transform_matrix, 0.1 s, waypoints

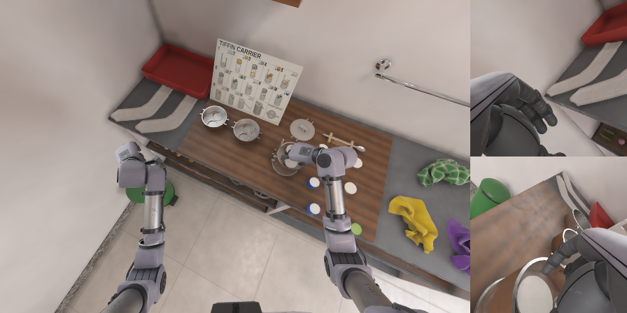R 474 -257 125, 17 -4 -98, 42 91 4, 42, tips 15 7 124, 24 83 126, 5 45 66, -12 42 59, -27 39 54. L 499 379 175, 20 15 -97, -80 -55 -25, 32, tips 15 -23 124, 23 -71 125, 5 -70 125, -13 -70 122, -33 -71 109. Base. Camera 216 -2 856, 36 -1 -93, -3 -100 0
right matrix: -0.892 0.419 0.171 0.474 0.419 0.907 -0.039 -0.257 -0.171 0.037 -0.985 0.125; gripper: 0.042; thumb: 0.015 0.007 0.124; index: 0.024 0.083 0.126; middle: 0.005 0.045 0.066; ring: -0.012 0.042 0.059; little: -0.027 0.039 0.054
left matrix: 0.569 -0.797 0.203 0.499 -0.822 -0.549 0.152 0.379 -0.010 -0.253 -0.967 0.175; gripper: 0.032; thumb: 0.015 -0.023 0.124; index: 0.023 -0.071 0.125; middle: 0.005 -0.070 0.125; ring: -0.013 -0.070 0.122; little: -0.033 -0.071 0.109
base: 0.000 0.000 0.000

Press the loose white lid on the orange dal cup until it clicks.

right matrix: -0.892 0.419 0.171 0.474 0.420 0.907 -0.030 -0.262 -0.167 0.045 -0.985 0.132; gripper: 0.041; thumb: 0.014 0.008 0.124; middle: 0.005 0.044 0.067
left matrix: 0.577 -0.791 0.203 0.499 -0.816 -0.556 0.155 0.379 -0.010 -0.255 -0.967 0.175; thumb: 0.015 -0.024 0.124; index: 0.023 -0.070 0.126; little: -0.033 -0.072 0.109
base: 0.000 -0.001 0.000
